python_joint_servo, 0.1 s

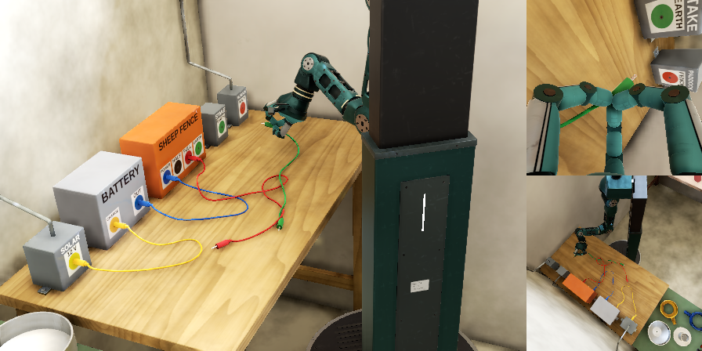R joints -24 3 112 30 -107 28, 422 245 70, 54 46 -71, 84 -19 51, 3, tips 0 -11 136, 6 3 133, -10 6 137. Torso joints 695. Base. Camera -1497 538 983, 87 -11 -49, -16 -98 -6
arm.servo_j([-0.427, 0.051, 1.950, 0.529, -1.868, 0.484])
arm.gripper.move(0.003)
arm.move_thumb(0.000, -0.011, 0.136)
arm.move_index(0.006, 0.003, 0.133)
arm.move_middle(-0.010, 0.006, 0.137)
torso.move(0.695)
base.move(0.000, 0.000, 0.000)

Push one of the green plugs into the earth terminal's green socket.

arm.servo_j([-0.427, 0.056, 1.970, 0.533, -1.889, 0.497])
arm.gripper.move(0.000)
arm.move_thumb(0.000, -0.007, 0.134)
arm.move_middle(-0.004, 0.002, 0.132)
torso.move(0.681)
